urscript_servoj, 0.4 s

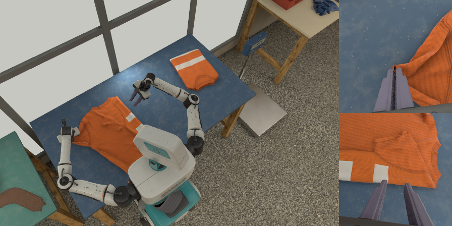R joints 81 38 -62 79 -88 86 -55, 587 -151 146, 18 44 -88, 98 2 21, 36. L joints 84 43 -83 73 -107 78 27, 641 324 43, 31 6 -95, -5 -100 -8, 4. Torso joints 277. Base. Camera -298 249 1684, 38 -31 -87, -60 -80 3
servoj([1.4135, 0.6660, -1.0760, 1.3783, -1.5306, 1.4957, -0.9568]) # right
rq_move(183) # right
servoj([1.4748, 0.7509, -1.4516, 1.2682, -1.8638, 1.3529, 0.4723]) # left
rq_move(246) # left
set_torso([0.277])
set_base([0.000, 0.000, 0.0000])

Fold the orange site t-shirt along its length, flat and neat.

servoj([1.3982, 0.6593, -1.0517, 1.3774, -1.5468, 1.5079, -0.9572]) # right
servoj([1.5188, 0.7564, -1.4649, 1.2852, -1.8192, 1.3597, 0.4223]) # left
rq_move(243) # left
